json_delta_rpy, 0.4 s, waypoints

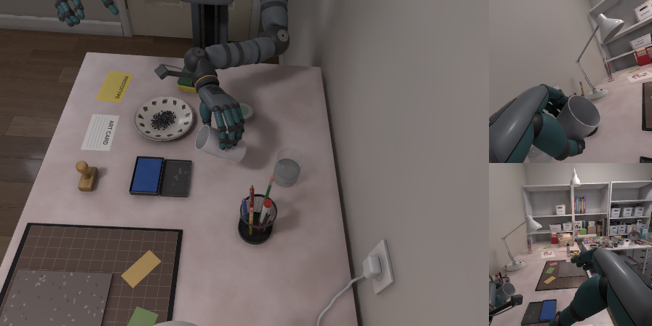R 444 -209 317, 55 55 -63, 84 -36 41, 96, tips 15 -12 123, 21 106 124, 4 106 125, -13 107 122, -28 104 102. L 648 70 135, 70 12 -71, -57 -51 -65, 52, tips 15 -13 124, 21 -80 125, 4 -80 125, -12 -80 121, -27 -77 109. Camera 1181 99 821, -57 4 -82, -2 100 6

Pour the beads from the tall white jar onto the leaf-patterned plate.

{"right": {"position": {"x": -0.4, "y": -0.4, "z": -0.2}, "rotation": {"roll": 0.0, "pitch": -0.1, "yaw": 0.0}}, "left": {"position": {"x": 25.2, "y": 22.4, "z": -8.2}, "rotation": {"roll": -16.0, "pitch": -4.1, "yaw": 6.3}, "grip": 0.40, "thumb": {"thumb_x": 0.9, "thumb_y": -21.0, "thumb_z": -3.0}, "index": {"index_x": -0.2, "index_y": 11.1, "index_z": -1.1}, "middle": {"middle_x": 0.3, "middle_y": 6.3, "middle_z": -1.5}, "ring": {"ring_x": 0.0, "ring_y": 3.2, "ring_z": 0.4}, "little": {"little_x": 0.1, "little_y": 0.2, "little_z": 0.0}}}
